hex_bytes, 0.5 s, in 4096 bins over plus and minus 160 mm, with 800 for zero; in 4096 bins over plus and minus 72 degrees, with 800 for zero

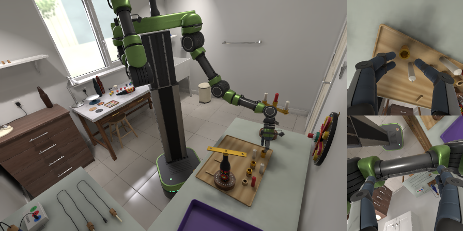R -240 113 903, 0 100 0, 28 0 -96, 126, tips 0 -75 146, 12 74 147, -12 74 147. L 492 806 779, -1 100 0, -33 0 -95, 40, tips 0 29 145, 12 -28 147, -12 -28 146. Base. Camera 1662, -7 53 85, 99 13 0

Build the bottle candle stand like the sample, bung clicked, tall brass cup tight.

80080080080080080000080080080080080080080080080080B7F38407FF7FD7F7AEC800800800800800800800800800800800800
